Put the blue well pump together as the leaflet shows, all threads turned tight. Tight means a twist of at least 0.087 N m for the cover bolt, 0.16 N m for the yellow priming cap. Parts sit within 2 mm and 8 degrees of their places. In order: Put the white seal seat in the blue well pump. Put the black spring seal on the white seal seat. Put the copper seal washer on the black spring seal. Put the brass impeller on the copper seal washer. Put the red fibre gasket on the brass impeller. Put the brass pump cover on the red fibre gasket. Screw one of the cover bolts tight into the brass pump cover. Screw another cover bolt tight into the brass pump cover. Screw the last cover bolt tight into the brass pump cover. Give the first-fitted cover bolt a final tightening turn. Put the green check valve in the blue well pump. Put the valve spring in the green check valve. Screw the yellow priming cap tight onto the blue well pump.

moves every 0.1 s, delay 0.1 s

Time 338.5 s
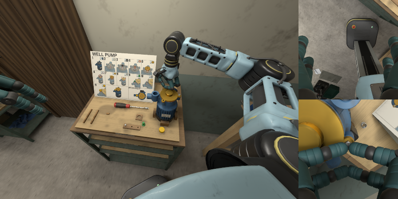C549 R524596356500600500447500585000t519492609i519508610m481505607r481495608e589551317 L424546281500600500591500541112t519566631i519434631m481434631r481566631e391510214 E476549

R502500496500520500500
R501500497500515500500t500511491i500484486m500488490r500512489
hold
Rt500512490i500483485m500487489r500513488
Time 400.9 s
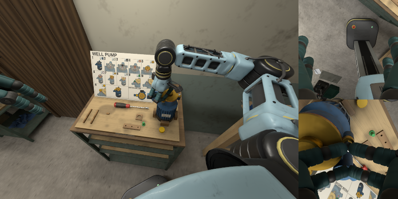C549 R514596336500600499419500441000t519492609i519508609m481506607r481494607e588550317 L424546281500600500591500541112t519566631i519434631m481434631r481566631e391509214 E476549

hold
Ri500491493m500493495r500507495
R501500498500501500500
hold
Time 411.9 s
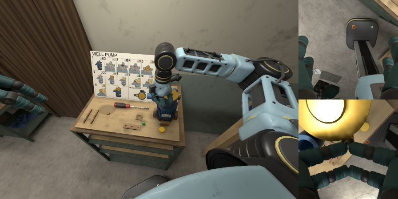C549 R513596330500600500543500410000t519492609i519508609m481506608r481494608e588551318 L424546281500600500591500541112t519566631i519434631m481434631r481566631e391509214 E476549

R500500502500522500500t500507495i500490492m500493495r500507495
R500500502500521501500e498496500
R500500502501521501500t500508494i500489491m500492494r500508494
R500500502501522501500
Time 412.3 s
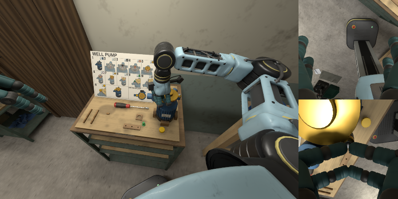C549 R513596331500600500522500402000t519492609i519508609m481505608r481495607e587550318 L424546281500600500591500541112t519566631i519434631m481434631r481566631e391509214 E476549

R501500502500522500500i500488490m500491493r500509493
R501500502500522500500
R501500502500521500500t500509493i500487489m500490492r500510492
R501500502500521500500
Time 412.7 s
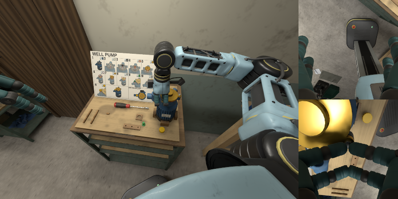C549 R512596332500600500499500400001t519491610i519508609m481505608r481495607e587550318 L424546281500600500591500541112t519566631i519434631m481434631r481566631e391509214 E476549

R501500502500521500500t500510492i500486488m500489491r500511491
R501500502500521500500
R501500501500516500500t500511491i500485487m500488490r500511490
hold
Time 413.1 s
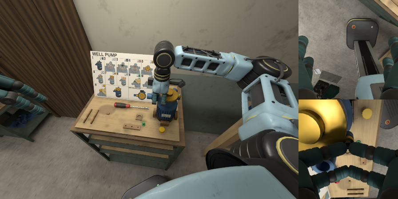C549 R513596333500600499480500402001t519491610i519508609m481505608r481495607e587550318 L424546281500600500591500541112t519566631i519434631m481434631r481566631e391509214 E476549

Rt500512490i500484485m500488489r500512489
hold
Rt500513490i500483484m500487488r500513488
hold
Rt500513489i500482483m500486487r500514488
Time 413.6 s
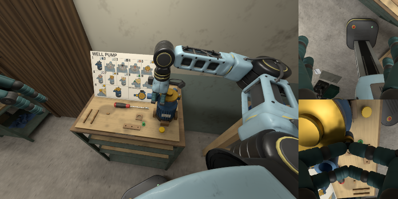C549 R513596333500600499474499403001t519491610i519508610m481505607r481495607e587550318 L424546281500600500591500541112t519566631i519434631m481434631r481566631e391509214 E476549

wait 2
R500501499501499500500t500507495i500490492m500492494r500507494
R500501499501498500500t500501500i500501500m500500499r500499500
Rt500498500i500502500m500502500r500498500
Rt500495500i500505500m500504500r500496500
R500501499500500501500t500493500i500506500m500506500r500494500
R501500499500501501500m500506501r500494501
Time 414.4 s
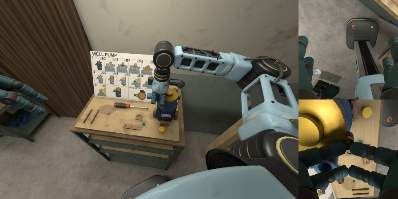C549 R513596333501600500476500403007t519488610i519511609m481508608r481492608e587550318 L424546281500600500591500541112t519566631i519434631m481434631r481566631e391509214 E476549

Rt500499500i500502500
R501499499500501500500
hold
hold
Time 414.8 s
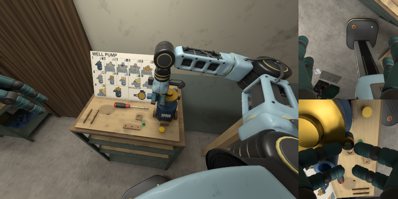C549 R513596333500600500475500403013t519485610i519514609m481513609r481487608e587550318 L424546281500600500591500541112t519566631i519434631m481434631r481566631e391509214 E476549

hold
hold
R500499499
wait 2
R500491499m500501501r500499501
R502483500
R507478502500501500500m500501500
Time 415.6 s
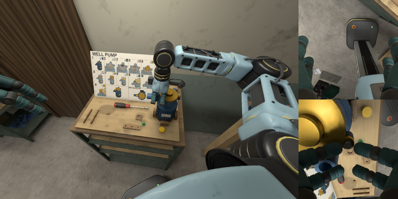C549 R513594333500600500475500403013t519485610i519514609m481514609r481486609e587550318 L424546281500600500591500541112t519566631i519434631m481434631r481566631e391509214 E476549

R514479505500504500500
R522483509500515500500
R526486511500529500500
R527490511500540500500
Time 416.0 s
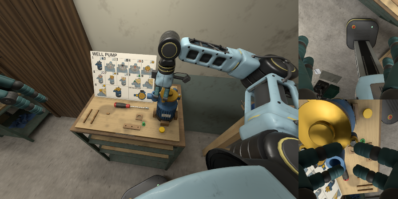C549 R518588336500600500463500407013t519485610i519514609m481514609r481486609e590548316 L424546281500600500591500541112t519566631i519434631m481434631r481566631e391509214 E476549

R526494511500546500500
R524498511500549500500e514498489
R524501510500550499500e514498489
R523503510500550499500
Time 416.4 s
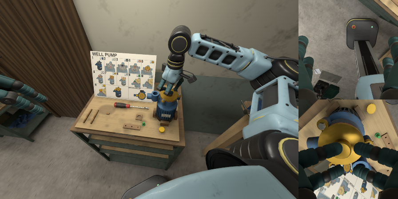C549 R526587340500600500422499438013t519485610i519514609m481514609r481486609e596548312 L424546281500600500591500541112t519566631i519434631m481434631r481566631e391509214 E476549

R523504509500549499500
R523507510501549500500
R523509510501547500500
R521511509500540500500
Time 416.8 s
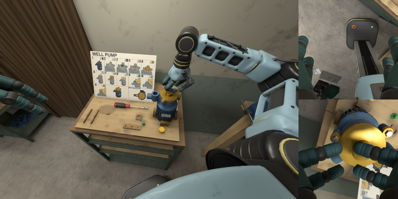C549 R533589343500600500401500486013t519485610i519514609m481514609r481486609e600549308 L424546281500600500591500541112t519566631i519434631m481434631r481566631e391509214 E476549

R519512507500531500500
R513515504500520500500
R508516502
R503513500
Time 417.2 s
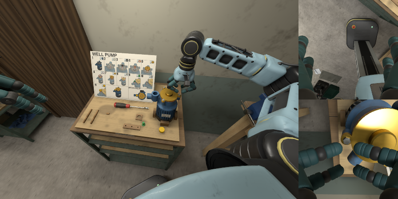C549 R538594345500600500401500513013t519485610i519514609m481514609r481486609e602550306 L424546281500600500591500541112t519566631i519434631m481434631r481566631e391509214 E476549

hold
hold
hold
hold
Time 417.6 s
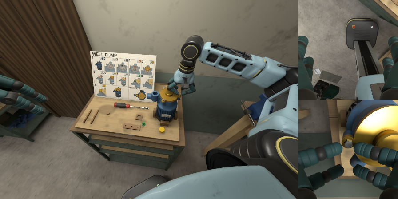C549 R538596345500600500401500514013t519485610i519514609m481514609r481486609e603551305 L424546281500600500591500541112t519566631i519434631m481434631r481566631e391509214 E476549

R497500499500486500500t500505500i500495500m500495500r500505500
R496500499500475500500
R496500499500475500500t500506499i500495499m500495500r500505499
Rt500505500i500495500m500495500r500505500
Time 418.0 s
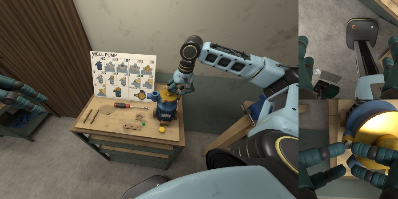C549 R537596345500600500400500496003t519491609i519510609m481510609r481490609e602551306 L424546281500600500591500541112t519566631i519434631m481434631r481566631e391509214 E476549

Rt500505500i500495500m500495500r500505500
R500499499500500500500t500501500i500499500m500497500r500503500
R502500499500513500500t500503497i500496496m500497497r500503497
R504501499500527499500
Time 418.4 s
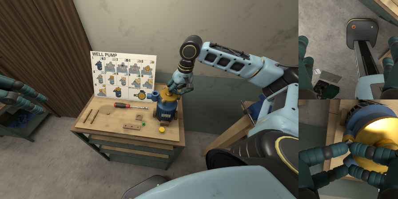C549 R537596345500600500400500493000t519492610i519509610m481507609r481493609e602551306 L424546281500600500591500541112t519566631i519434631m481434631r481566631e391509215 E476549

R506500498500538499500t500504497i500494496m500496497r500504497
R507500497501543500500t500505497i500493496
R506500497501538500500m500495497r500505497
R505500497501532500500
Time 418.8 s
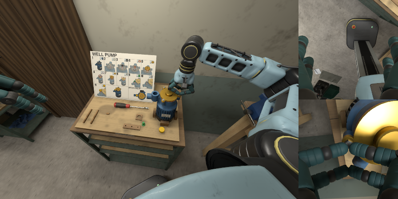C549 R539596345500600500406500534000t519492609i519509609m481506608r481494608e603551305 L424546281500600500591500541112t519566631i519434631m481434631r481566631e391509215 E476549

R503500497500526500500t500506496i500491495m500494496r500506496
R503500497500523500500
R502500497500521500500t500507495i500490493m500493495r500507495
R502500497500521500500
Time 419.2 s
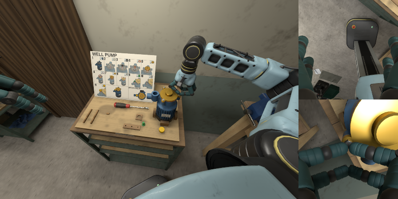C549 R540596344500600500418500558000t519492610i519509610m481506608r481494608e604551304 L424546281500600500591500541112t519566631i519434631m481434631r481566631e391509215 E476549

R502500497500521500500
R502500497500521500500t500508494i500489492m500492494r500508494
R502500497500521500500i500488491r500509493
R502500496500521500500t500509493m500491493
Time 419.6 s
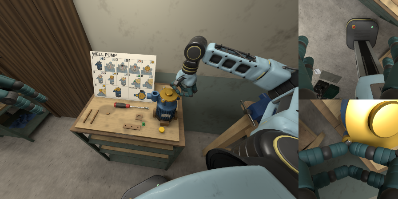C549 R541596344500600500433500574000t519492610i519509610m481505608r481495608e605551303 L424546281500600500591500541112t519566631i519434631m481434631r481566631e391509215 E476549

R502500496500522500500i500487490r500510492
R501500496500522499500t500510492i500486489m500490492e501496498 Le500501501
R501500496500522499500
R501500497500520499500i500485488m500489491r500511491
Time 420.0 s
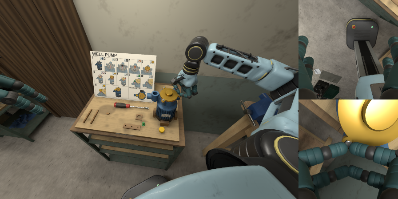C549 R541596343500600500452500588001t519492610i519509610m481505608r481495608e605550302 L424546281500600500591500541112t519566631i519434631m481434631r481566631e391510215 E476549

R501500497500515500500t500511491i500485487r500511490
Ri500484487m500488490r500512490
Rt500512490i500484486m500488489r500512489
hold
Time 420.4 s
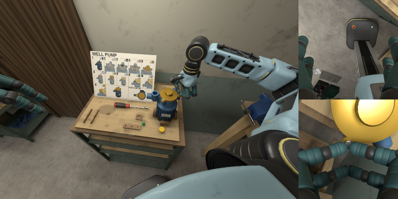C549 R542596342500600500463500593001t519492610i519509610m481505608r481495608e606550302 L424546281500600500591500541112t519566631i519434631m481434631r481566631e391510215 E476549

Rt500513489i500483484m500487488r500513488
hold
Ri500482483m500486487r500514487
hold
Rt500514488i500481483m500485487
hold
Rt500511491i500485487m500489490r500512490
R500501500500500500500t500504497i500494496m500496497r500504497
R499501500500499500500t500499500i500501500m500501500r500499500
Rt500497500i500504500m500503500r500497500
Rt500494500i500506500m500505500r500495500
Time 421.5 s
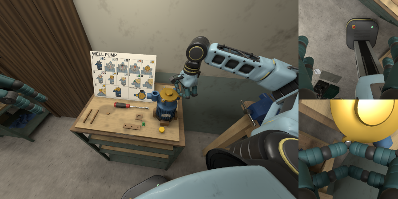C549 R542596342500600500463500593002t519491610i519509610m481506608r481493608e606550302 L424546281500600500591500541112t519566631i519434631m481434631r481566631e391510215 E476549

R500500499t500493500m500506500r500494500
R500500498500501500500t500495499
R501499498t500499499i500501499m500504501r500496501
Rt500501500
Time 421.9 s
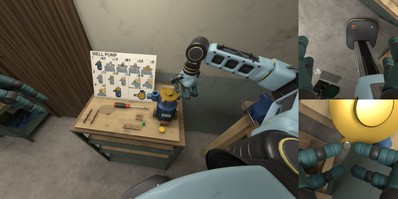C549 R542596342500600500463500593014t519484609i519515610m481512608r481488608e606550301 L424546281500600500591500541112t519566631i519434631m481434631r481566631e391509215 E476549

R500499499501501500500t500502500
hold
hold
hold
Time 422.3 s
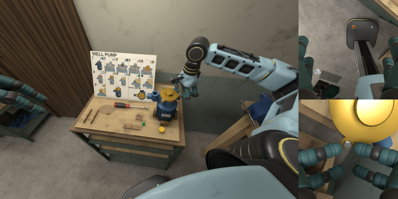C549 R542596342500600500464500593012t519486609i519515609m481514609r481486609e606550301 L424546281500600500591500541112t519566631i519434631m481434631r481566631e391510215 E476549

R500499501500487499500
R499499502500475499500
R497500504500464500500
R496500504500462500500
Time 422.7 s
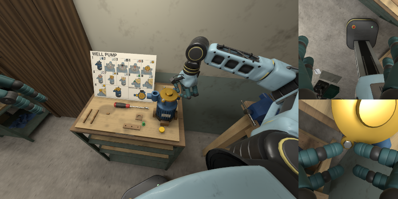C549 R542596343500600500450500587012t519486609i519515609m481514609r481486609e605550302 L424546281500600500591500541112t519566631i519434631m481434631r481566631e391510215 E476549

R497500503500471500500
R498499501
hold
hold
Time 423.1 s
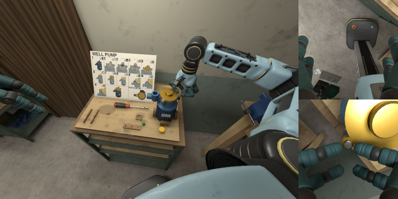C549 R541596344500600500427500569012t519486609i519515609m481514609r481486609e605550303 L424546281500600500591500541112t519566631i519434631m481434631r481566631e391510215 E476549

hold
hold
Rt500505500i500495500m500495500r500505500
hold
Rt500505500i500495500m500495500r500505500
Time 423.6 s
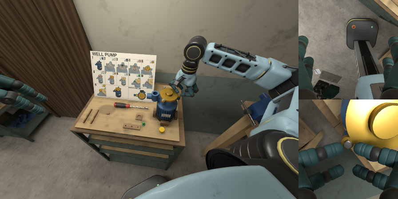C549 R541596344500600500427500568008t519489609i519512609m481512609r481488609e605550303 L424546281500600500591500541112t519566631i519434631m481434631r481566631e391510215 E476549

Rt500505500i500495500m500495500r500505500
Rt500500499i500495500m500495500r500505500
R500499499t500499500i500497500m500496500r500504500
Rt500503498i500496497m500497497r500503497
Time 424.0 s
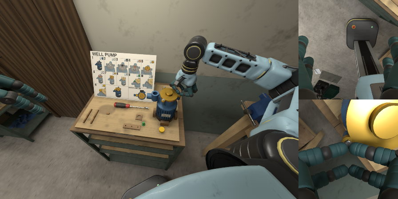C549 R540596344500600500427500568000t519491609i519508610m481507609r481493610e604550303 L424546281500600500591500541112t519566631i519434631m481434631r481566631e391510215 E476549

Rt500504498
Rt500505498m500497497r500503497
Ri500495496m500497497r500504497
Rt500504497m500496497r500504497
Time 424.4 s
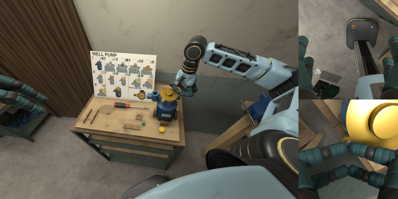C549 R541596344500600500427500568000t519492609i519509610m481506608r481494608e605550303 L424546281500600500591500541112t519566631i519434631m481434631r481566631e391510215 E476549

Rt500505497i500493495r500505497
R500500499500501500500i500492494m500495496r500505496
R500500499500505500500
R501500498500511500500t500506496i500491493m500494496r500506495
R501500497500515500500
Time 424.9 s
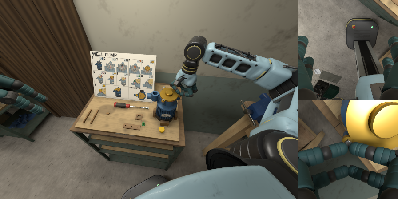C549 R541596344500600500429500571000t519492609i519509610m481506608r481494608e605550303 L424546281500600500591500541112t519566631i519434631m481434631r481566631e391510215 E476549

R502500497500518500500t500507495i500490492m500493495r500507495
R501500497500518500500
R501500497500518500500i500489491m500492494r500508494
R501500497500513500500
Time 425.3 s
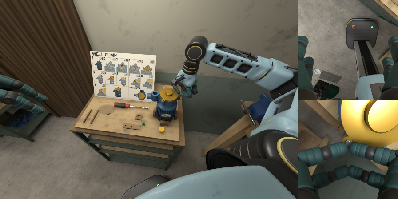C549 R541596343500600500444500583001t519492610i519509610m481506608r481495608e605550303 L424546281500600500591500541112t519566631i519434631m481434631r481566631e391510215 E476549

Rt500509493i500488490m500491493r500509493
hold
Ri500487489m500490492r500510492
Rt500510492i500486488r500511491
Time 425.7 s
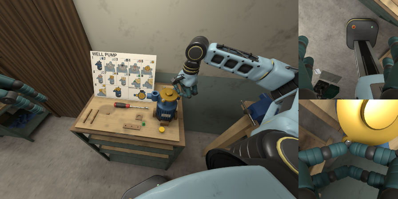C549 R542596343500600500449500586001t519492610i519509610m481505607r481495608e606550302 L424546281500600500591500541112t519566631i519434631m481434631r481566631e391510215 E476549

Ri500485487m500489491
hold
Rt500511491i500485486m500488490r500512490
hold
Rt500512490i500484485m500488489r500513488
hold
Ri500483484m500487488
Rt500513489i500482483m500486487r500514487
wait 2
Rt500507495i500490492m500493494r500508494
R499501499500499500500t500499500i500500499m500501500r500500499
Rt500498500i500502500m500502500r500498500
Rt500495500i500505500m500504500r500496500
R500500499t500494500i500507500m500506500r500494500
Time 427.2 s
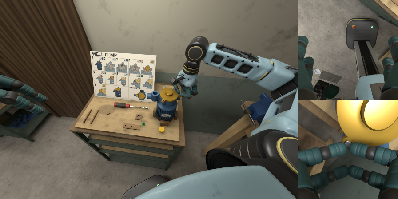C549 R541596343500600499448500586005t519489610i519510609m481508608r481493608e605550302 L424546281500600500591500541112t519566631i519434631m481434631r481566631e391509215 E476549

R500499499501502500500i500504500r500494501
Rm500504501
Rt500500499
hold
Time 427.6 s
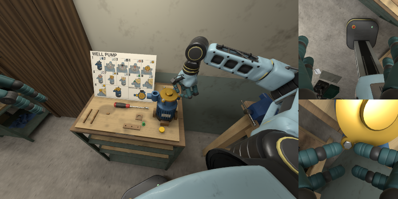C549 R541596343500600500450500587013t519485609i519514609m481513608r481487609e606551302 L424546281500600500591500541112t519566631i519434631m481434631r481566631e391510215 E476549

Rm500501501r500499500
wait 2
R499499501500484499500t500505500i500495500m500495500r500505500
R498499503500470499500
R497499503500470500500t500505500i500495500m500495500r500505500
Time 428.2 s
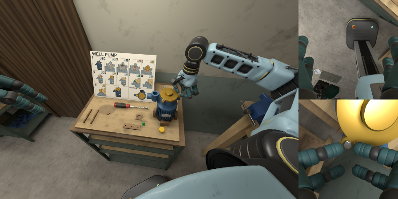C549 R541596343500600500440500580006t519489609i519511609m481510609r481489609e605551303 L424546281500600500591500541112t519566631i519434631m481434631r481566631e391510215 E476549

Rt500505500i500495500m500495500r500505500
Rt500505500i500495500m500495500r500505500
R500499499500497500500t500500499i500499500m500500499r500500499
R500500499t500502497i500496496m500497497r500503497
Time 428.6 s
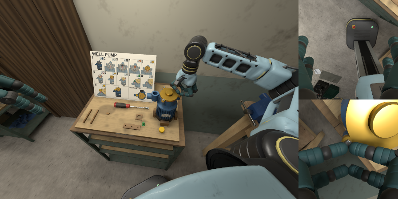C549 R541596344500600500427500569000t519492610i519509610m481507610r481493609e605551303 L424546281500600500591500541112t519566631i519434631m481434631r481566631e391510215 E476549

R500501499500501500500t500504497i500494496m500496497r500504497
R500500498500506500500
R501500497500511500500i500494496m500495497r500504497
R501500497500515500500i500493495r500505497
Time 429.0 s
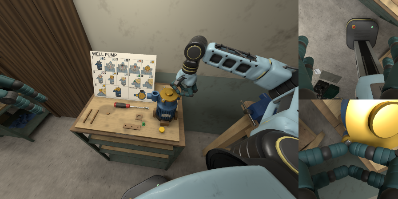C549 R541596344500600500430500572000t519492609i519508610m481506608r481494608e605551303 L424546281500600500591500541112t519566631i519434631m481434631r481566631e391510215 E476549

R502500497500517500500t500505497i500492495m500494497
R502500497500518500500i500492494m500494496r500506496
R502500496500518499500t500506496i500491494
R502500496500518499500t500507495i500490493m500493495r500507495
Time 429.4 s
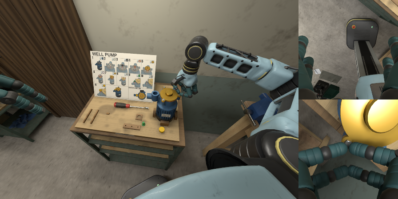C549 R541596343500600500444500583001t519492610i519509610m481505608r481494608e605551302 L424546281500600500591500541112t519566631i519434631m481434631r481566631e391510215 E476549

R501500496500517499500
R501501497500513500500t500508494i500489492m500492494r500508494
hold
Ri500488490m500491493r500509493
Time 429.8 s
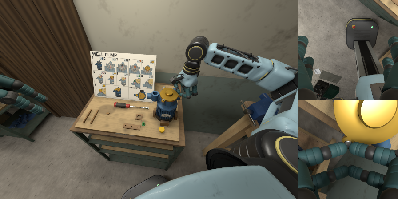C549 R542596342500600500458500591001t519491610i519509610m481505608r481494608e606551302 L424546281500600500591500541112t519566631i519434631m481434631r481566631e391510215 E476549

hold
Rt500509493i500487489m500490492r500510492
hold
Rt500510492i500486488m500489491r500511491
hold
Rt500511491i500485487m500488490r500512490
hold
R500500499t500511490i500484486m500487489r500513489
hold
Rt500512490i500483485m500486488r500514488
hold
R500499499t500513489i500482483m500486486r500514487
hold
Rt500513488i500481482m500485485r500514486
Rm500486485r500514485
Rm500487486r500513486
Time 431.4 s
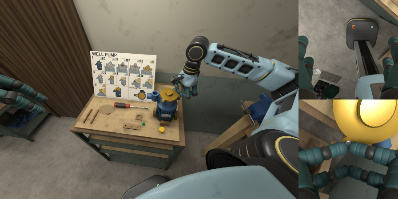C549 R542595342500600500458500591001t519491610i519509610m481505607r481495607e606551302 L424546281500600500591500541112t519566631i519434631m481434631r481566631e391509215 E476549

Rt500507495i500490492m500495494r500505494
Rt500499500i500501500m500504500r500496500
Rt500497500i500503500m500506501r500494501
Rt500495500i500505500m500508501r500492501
Rt500494500i500506500m500509501r500491501
Rr500494501
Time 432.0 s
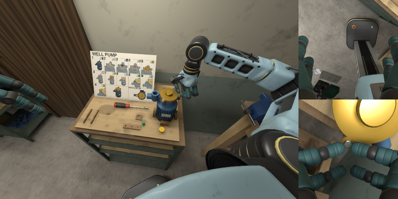C549 R542595342500600500458500591010t519487610i519513610m481513608r481487608e606551302 L424546281500600500591500541112t519566631i519434631m481434631r481566631e391510215 E476549

Rt500499499i500502499
Rm500501500
Rr500500501
hold
Rm500499500
Rr500501500
R500492499
R500480499m500499501r500501500
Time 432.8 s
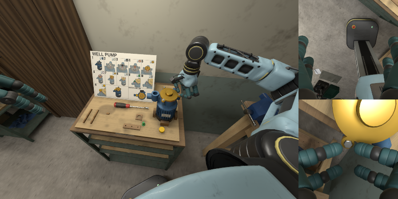C549 R542595342500600499458500591013t519486609i519515609m481516608r481484609e606551302 L424546281500600500591500541112t519566631i519434631m481434631r481566631e391510215 E476549

R500470499r500501500
R500466499
R500471499
hold
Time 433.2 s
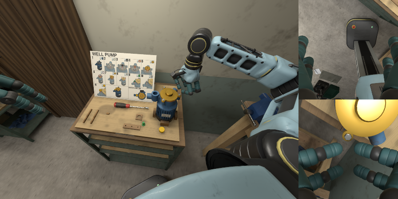C549 R542587342500600500458500591013t519486609i519515609m481515609r481485609e605549303 L424546281500600500591500541112t519566631i519434631m481434631r481566631e391510215 E476549

hold
hold
hold
hold
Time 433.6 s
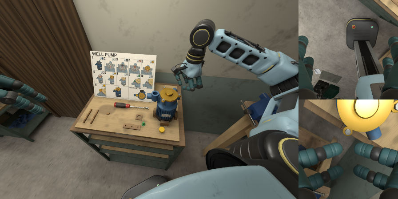C549 R542584342500600500458500591013t519486609i519515609m481515609r481485609e604549303 L424546281500600500591500541112t519566631i519434631m481434631r481566631e391510215 E476549

Rt500497504i500502504m500502504r500498504
Rt500486515i500513515m500513515r500486515
Rt500469522i500533522m500532522r500467522
Rt500459517i500544517m500544517r500456517
Rt500466507i500538508m500538508r500462508
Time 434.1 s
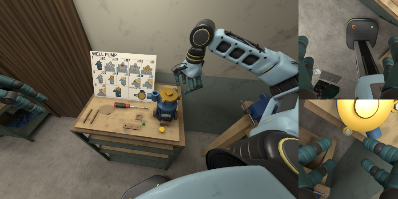C549 R542584342500600500458500591072t519455632i519543631m481543631r481457630e604549303 L424546281500600500591500541112t519566631i519434631m481434631r481566631e391510215 E476549

Rm500523500
Rt500491499i500510499r500490499
Rt500496499
Rt500499500i500500499m500500499r500500499
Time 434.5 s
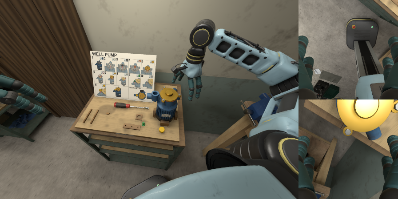C549 R542584342500600499458500591112t519434631i519566631m481565631r481434631e604549303 L424546281500600500591500541112t519566631i519434631m481434631r481566631e391510215 E476549

R500496498t500511500i500489500m500488500r500512500
R500491498i500488500
R497488497t500510499i500489500m500488500r500511500
R493489496t500509499i500489500m500489500r500510500
R485492492500498500500t500510500i500489500m500489500r500511500
